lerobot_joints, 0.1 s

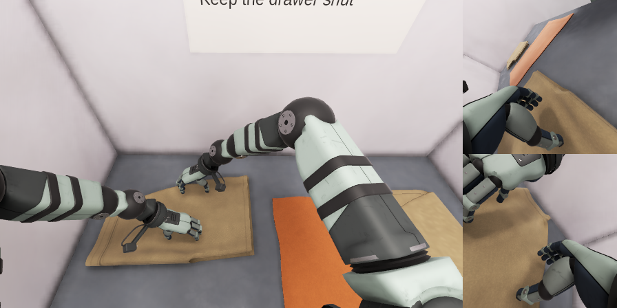R joints 104 5 21 75 -14 -18 -68, 552 -26 877, -1 -1 -100, 31 95 -1, 67, tips 13 -1 104, 18 79 105, 3 79 105, -11 80 102. L joints 110 9 20 100 -15 -21 -100, 411 37 870, 1 0 -100, 27 96 0, 67, tips 13 1 104, 18 -79 105, 4 -79 105, -11 -80 102. Torso joints 793. Base. Head -17 49. Camera 131 -23 1523, 63 -19 -75, -29 -96 0
{"right_j1.pos": 104.1, "right_j2.pos": 4.9, "right_j3.pos": 21.0, "right_j4.pos": 75.2, "right_j5.pos": -14.1, "right_j6.pos": -18.3, "right_j7.pos": -67.6, "right_grip.pos": 84, "right_thumb_x.pos": 12.9, "right_thumb_y.pos": -0.8, "right_thumb_z.pos": 104.2, "right_index_x.pos": 17.8, "right_index_y.pos": 79.1, "right_index_z.pos": 105.5, "right_middle_x.pos": 3.4, "right_middle_y.pos": 79.4, "right_middle_z.pos": 105.5, "right_ring_x.pos": -10.9, "right_ring_y.pos": 79.6, "right_ring_z.pos": 102.4, "left_j1.pos": 110.1, "left_j2.pos": 8.5, "left_j3.pos": 20.2, "left_j4.pos": 99.6, "left_j5.pos": -14.9, "left_j6.pos": -20.8, "left_j7.pos": -100.5, "left_grip.pos": 83, "left_thumb_x.pos": 12.8, "left_thumb_y.pos": 0.7, "left_thumb_z.pos": 104.3, "left_index_x.pos": 18.0, "left_index_y.pos": -79.2, "left_index_z.pos": 105.0, "left_middle_x.pos": 3.5, "left_middle_y.pos": -79.1, "left_middle_z.pos": 105.0, "left_ring_x.pos": -10.6, "left_ring_y.pos": -79.7, "left_ring_z.pos": 102.3, "t1.pos": 792.9, "forward.pos": 0.0, "left.pos": 0.0, "turn_left.pos": 0.0, "pan.pos": -17.2, "tilt.pos": 48.7}

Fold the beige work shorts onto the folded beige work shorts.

{"right_j1.pos": 100.7, "right_j2.pos": 3.2, "right_j3.pos": 21.1, "right_j4.pos": 70.3, "right_j5.pos": -14.5, "right_j6.pos": -19.5, "right_j7.pos": -68.1, "right_grip.pos": 84, "right_thumb_x.pos": 12.9, "right_thumb_y.pos": -0.9, "right_thumb_z.pos": 104.1, "right_index_x.pos": 17.8, "right_index_y.pos": 79.3, "right_index_z.pos": 105.5, "right_middle_x.pos": 3.4, "right_middle_y.pos": 79.6, "right_middle_z.pos": 105.5, "right_ring_x.pos": -10.8, "right_ring_y.pos": 79.8, "right_ring_z.pos": 102.4, "left_j1.pos": 108.5, "left_j2.pos": 7.9, "left_j3.pos": 20.0, "left_j4.pos": 99.0, "left_j5.pos": -15.1, "left_j6.pos": -20.0, "left_j7.pos": -101.1, "left_grip.pos": 84, "left_thumb_x.pos": 12.8, "left_thumb_y.pos": 0.8, "left_thumb_z.pos": 104.2, "left_index_x.pos": 17.9, "left_index_y.pos": -79.4, "left_index_z.pos": 105.0, "left_middle_x.pos": 3.6, "left_middle_y.pos": -79.3, "left_middle_z.pos": 105.0, "left_ring_x.pos": -10.6, "left_ring_y.pos": -79.9, "left_ring_z.pos": 102.3, "t1.pos": 792.9, "forward.pos": 0.1, "left.pos": 0.2, "turn_left.pos": 0.0, "pan.pos": -17.2, "tilt.pos": 48.8}
